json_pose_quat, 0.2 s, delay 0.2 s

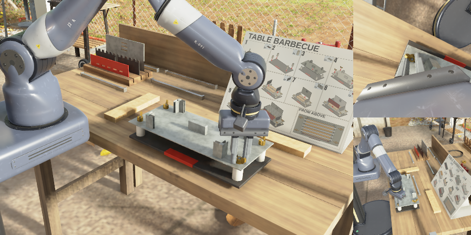R 293 -500 81, 0 1 -100, -65 76 0, 17. Base. Camera -414 -871 582, 70 56 -45, 63 -77 2
{"arm": {"position": [0.293, -0.500, 0.081], "rotation": [0.002, -0.344, 0.939, 0.003], "gripper": 0.017}, "base": [0.000, 0.000, 0.000]}

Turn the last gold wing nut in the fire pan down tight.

{"arm": {"position": [0.294, -0.500, 0.081], "rotation": [-0.002, -0.336, 0.942, 0.001], "gripper": 0.040}}
